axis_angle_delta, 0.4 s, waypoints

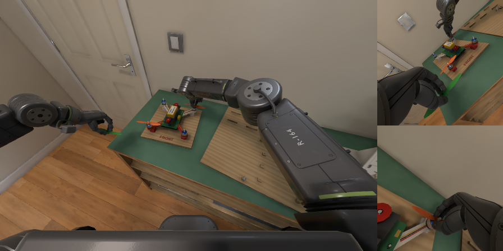R 682 -28 90, 0 0 -100, 89 -46 0, 9, tips 13 28 104, 20 49 105, 5 51 105, -8 36 47, -18 35 43. L 433 324 172, -5 -6 -100, -90 44 2, 9, tips 12 -28 104, 20 -49 105, 6 -51 105, -9 -36 47, -18 -35 43. Base. Head 0 50. Camera 131 2 565, 64 0 -77, 0 -100 0

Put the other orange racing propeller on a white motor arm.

right position: 0.0 0.0 -0.1; gripper: 1.1; thumb: 0.0 -0.1 0.0; index: 0.0 0.1 0.0; middle: 0.0 0.1 0.0; ring: 0.0 0.0 0.0; little: 0.0 0.0 0.0
left rotation: 0.98 -0.19 -0.05 0.1; gripper: 0.0; thumb: 0.1 -1.0 -0.3; index: -0.2 0.7 -0.2; middle: 0.0 0.3 -0.1; ring: 0.0 0.0 0.0; little: 0.1 0.1 0.1
base: 0.0 0.0 0.0
